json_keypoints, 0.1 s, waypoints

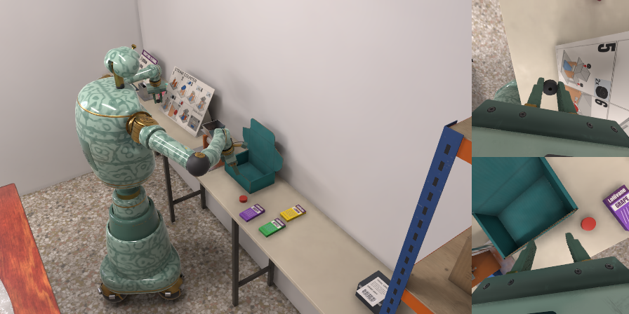R 430 -370 121, 33 -5 -94, -36 -93 -8, 59. L 414 478 107, 6 8 -99, 96 -28 4, 26. Base. Camera -442 -1697 1344, 44 68 -59, 84 -55 0
{"right": {"points": [390.9, -364.1, 234.3, 444.9, -333.4, 124.3, 416.1, -406.9, 118.1]}, "left": {"points": [406.5, 467.7, 226.8, 435.8, 471.2, 108.3, 391.8, 483.9, 106.6]}, "base": [0.0, 0.0, 0.000]}

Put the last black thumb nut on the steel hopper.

{"right": {"points": [358.1, -408.3, 209.2, 417.7, -378.8, 101.7, 395.7, -454.6, 97.7]}, "left": {"points": [417.7, 416.3, 239.5, 441.5, 419.9, 120.6, 407.7, 428.5, 119.2]}, "base": [0.0, 0.4, 0.000]}
